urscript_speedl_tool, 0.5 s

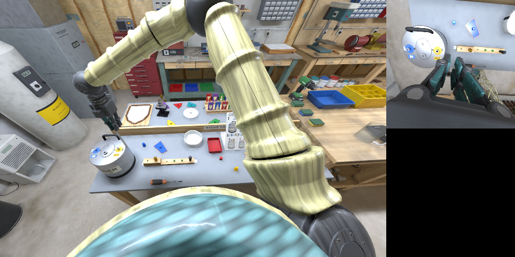R -396 477 452, -1 100 0, 99 1 -16, 12. Base. Head -20 48. Camera 870, 0 74 67, 100 0 0

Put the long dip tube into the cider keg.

speedl(in_tool([-0.018, -0.110, 0.003, 0.00, 0.00, 0.00]), a=5)
rq_move(232)
set_base([0.000, 0.000, 0.000])
set_head([0.00, 0.00])
